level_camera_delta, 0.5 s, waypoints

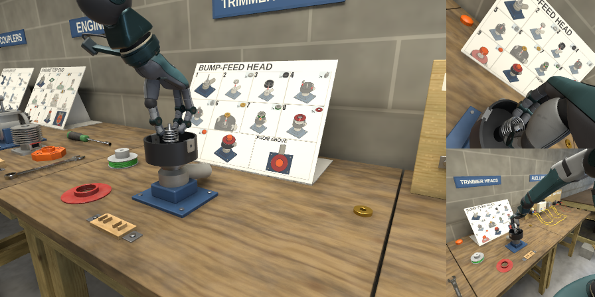R -106 115 540, -2 100 -3, 68 4 73, 24, tips 15 26 124, 21 64 125, 4 65 126. Base. Camera 263, -1 29 96, 100 2 0

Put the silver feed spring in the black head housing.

R500531500500500500485t501511498i500493498m500496499
